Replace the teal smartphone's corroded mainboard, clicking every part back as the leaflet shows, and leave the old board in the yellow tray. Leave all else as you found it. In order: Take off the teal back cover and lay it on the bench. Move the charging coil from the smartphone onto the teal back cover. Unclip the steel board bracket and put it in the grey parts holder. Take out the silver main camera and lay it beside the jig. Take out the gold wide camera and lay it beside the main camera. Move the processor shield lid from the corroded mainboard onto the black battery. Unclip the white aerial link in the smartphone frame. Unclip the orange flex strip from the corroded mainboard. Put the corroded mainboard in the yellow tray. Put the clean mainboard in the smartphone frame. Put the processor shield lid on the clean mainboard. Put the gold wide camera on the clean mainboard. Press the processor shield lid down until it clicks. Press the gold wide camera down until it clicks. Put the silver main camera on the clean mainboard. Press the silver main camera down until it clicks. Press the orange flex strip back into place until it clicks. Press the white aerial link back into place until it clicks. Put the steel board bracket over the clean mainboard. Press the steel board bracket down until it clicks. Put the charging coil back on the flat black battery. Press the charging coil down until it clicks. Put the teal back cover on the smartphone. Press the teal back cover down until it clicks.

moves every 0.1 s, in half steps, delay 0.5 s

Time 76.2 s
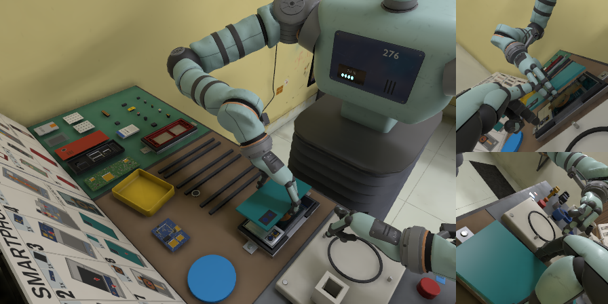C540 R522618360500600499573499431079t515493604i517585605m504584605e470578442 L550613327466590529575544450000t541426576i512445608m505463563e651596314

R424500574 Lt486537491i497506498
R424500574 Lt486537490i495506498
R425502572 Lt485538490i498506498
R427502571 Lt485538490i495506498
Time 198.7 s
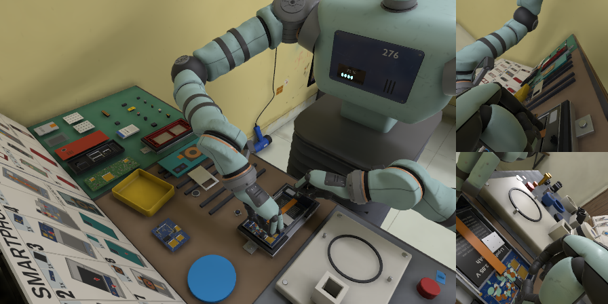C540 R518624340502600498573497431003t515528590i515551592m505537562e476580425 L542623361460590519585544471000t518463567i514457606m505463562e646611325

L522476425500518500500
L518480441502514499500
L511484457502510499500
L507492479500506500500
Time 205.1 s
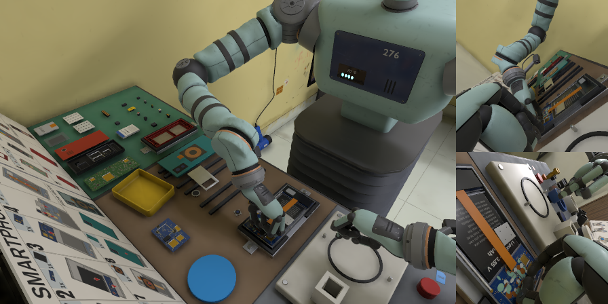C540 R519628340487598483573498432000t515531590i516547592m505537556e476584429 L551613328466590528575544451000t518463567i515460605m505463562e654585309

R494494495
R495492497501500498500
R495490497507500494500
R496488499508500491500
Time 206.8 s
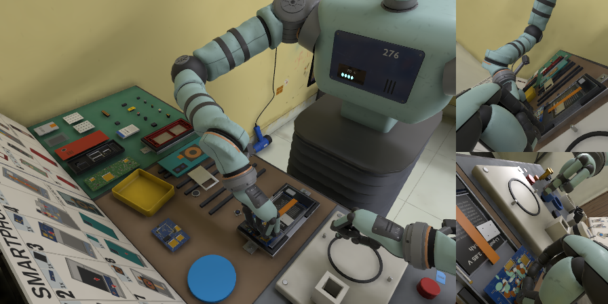C540 R516624338495599491573498432000t515531591i515547592m505538554e476580425 L551613328466590528575544451000t518463567i515460605m505463562e654585309

R440484544509500493500
R431492549508500491500
R428494546508500491500
R424496541507496494500
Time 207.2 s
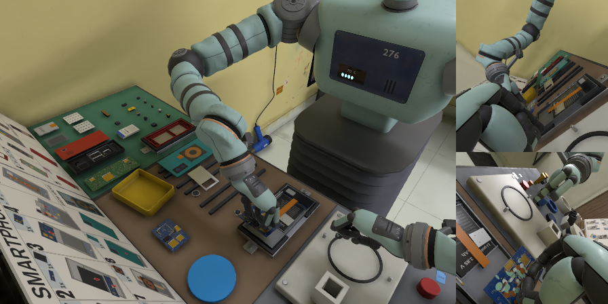C540 R514616339495600491573497432000t515531591i515547592m505538554e473575426 L551613328466590528575544451000t518463567i515460605m505463562e654585309

R423498535504492499500
R422498531500492500500
R421496529500492500500
R421498529501490502500
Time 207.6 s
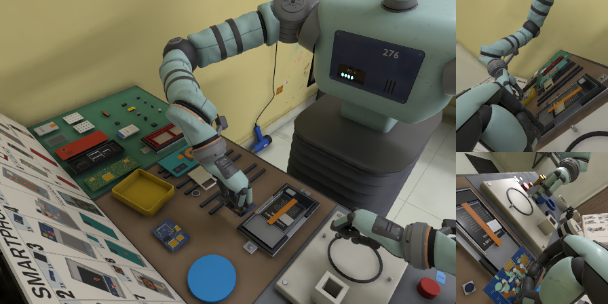C540 R499614349501600497573497432000t515531591i515547592m505538554e470573436 L551613329466590528575544451000t518463567i515460605m505463562e654585309

R421498529501490502500
R423498528501490502500
R423496528501492502500
R421496529501492502500
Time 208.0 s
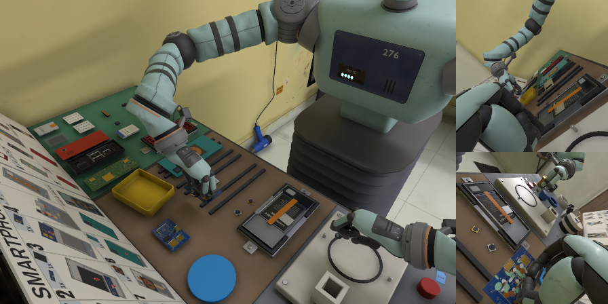C540 R484614355503600498577497436000t515531591i515547592m505538554e468572441 L551613328466590528575544451000t518463567i515460605m505463562e654585309

R427500527501492502500
R449514519501494502500
R472526512502496501500
R489518505
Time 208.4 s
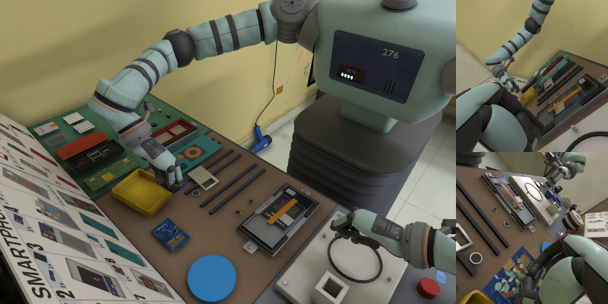C540 R466614361502600498581497442000t515531591i515547592m505538554e468571442 L551613329466590528575544451000t518463567i515460605m505463562e654585309

hold
hold
hold
hold
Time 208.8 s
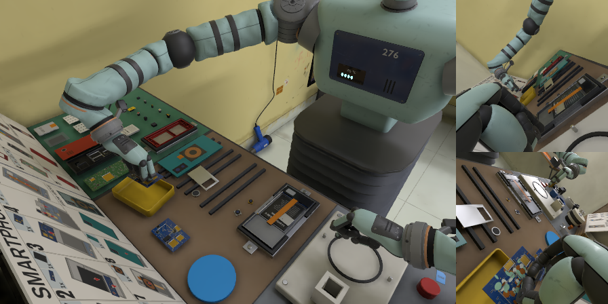C540 R453616366503600498584497446000t515531591i515547592m505538554e468570439 L551613329466590528575544451000t518463567i515460605m505463562e654585309

hold
hold
R504496501
hold
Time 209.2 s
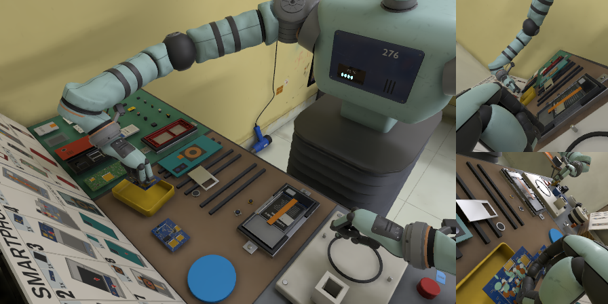C540 R452618366502600499584498446000t515531591i515547592m505538554e469571438 L551613329466590528575544451000t518463567i515460605m505463562e654585309

hold
R501496502
hold
R503506503
R508524506498500501500t500508495m500500499
R508534506
R506536505
R503532503
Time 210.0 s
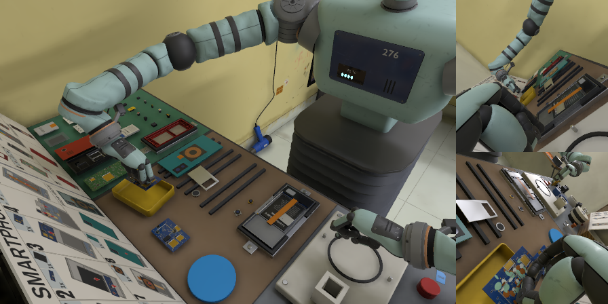C540 R452618366502600499584498446000t515531591i515547592m505538554e469571438 L551613329466590528575544451000t518463567i515460605m505463562e654585309

R502524501
R501516498
R499512496
R499510496
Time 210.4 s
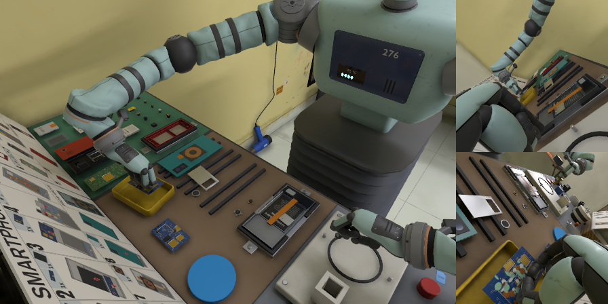C540 R453623366502600498584497446000t515531591i515547592m505538553e469573438 L551613329466590528575544451000t518463567i515460605m505463562e654585309

R499510498
R499506498
hold
hold
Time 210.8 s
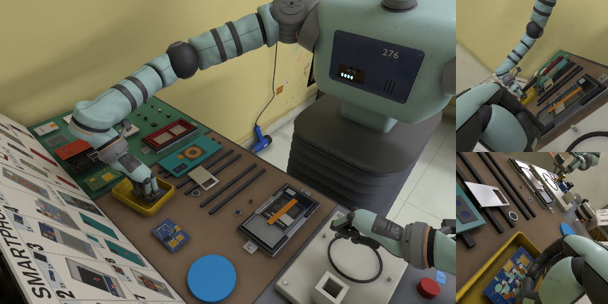C540 R453630366502600498584497447000t515531591i515547592m505538553e471577436 L551613329466590528575544451000t518463567i515460605m505463562e654585309

hold
Rt500504498i501496498
Rt500500501i500499500
Rt500499500i500501500
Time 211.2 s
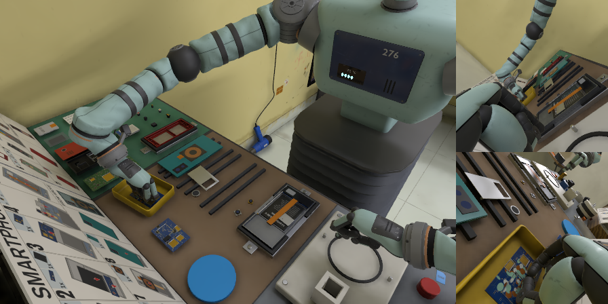C540 R452632365502600498584497446000t515531590i515547592m505538553e472578435 L551613329466590528575544451000t518463567i515460605m505463562e654585309

Rt500498500i500502500
Rt500497500i500503500
hold
Rt500499500i499503500
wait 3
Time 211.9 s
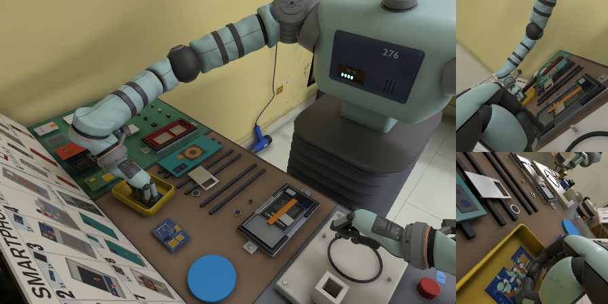C540 R452632365502600499584498446001t515530590i516548591m505538553e472578434 L551613328466590528575544451000t518463567i515460605m505463562e654585309

R502488501i500499500
R502476501
R502454501m500499504
R509440493500502500500m500500505e491470498
R525454470500506500500m500500506e497476484
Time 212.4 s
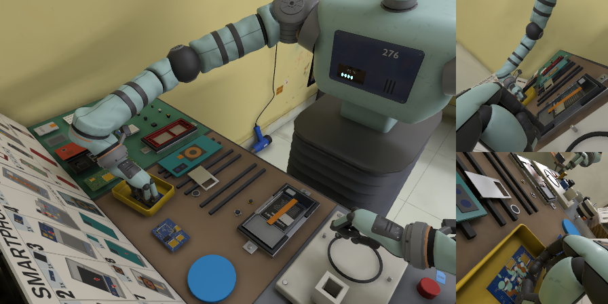C540 R452632365502600499584498446004t515528591i515551591m505538553e472578435 L551613329466590528575544451000t518463567i515460605m505463562e654585309

R540474445499510498500i500501500m500500505e507492467
R547490430499512498500m500500502e512502455
R548496428500514500500m500500502
R550498427500514500500m500500502
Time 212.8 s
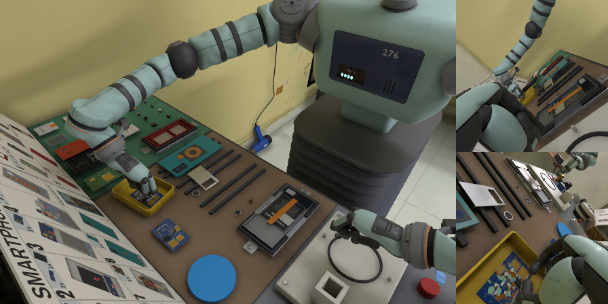C540 R452625365502600498584498446003t515528591i515550591m505537555e471576436 L551613329466590528575544451000t518463567i515460605m505463562e654585309

R549500432498512501500
R534512453498508501500
R518524476498506501500m500500501
R508518491
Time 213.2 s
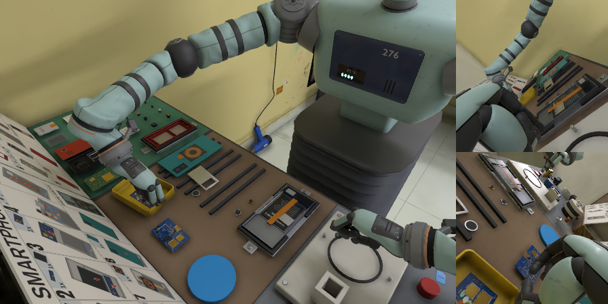C540 R462621350502600499579498439003t515528591i515551591m505537560e472573428 L551613328466590528575544451000t518463567i515460605m505463562e654586309

hold
hold
R503496503
hold
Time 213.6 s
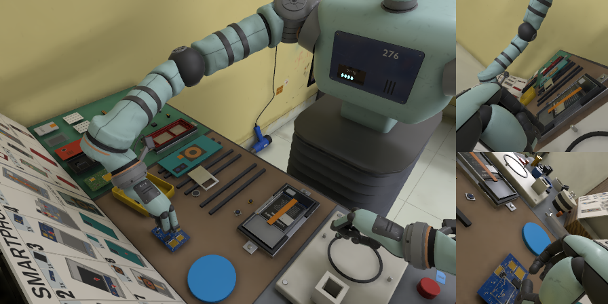C540 R469623339502600499575497434003t515528591i515551591m505537562e475574421 L551613328466590528575544451000t518463567i515460605m505463562e654585309

R501498504
R501510504
R503522503500502500500
R503522503
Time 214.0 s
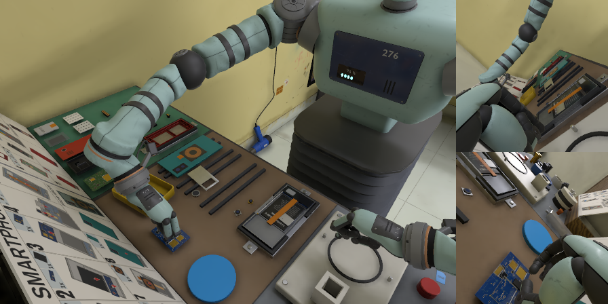C540 R469625338502600498574497433003t515528591i515551591m505537562e476575420 L551613328466590528575544451000t518463567i515460605m505463562e654585309

R504516505
R503510503
R502506501
R502502501
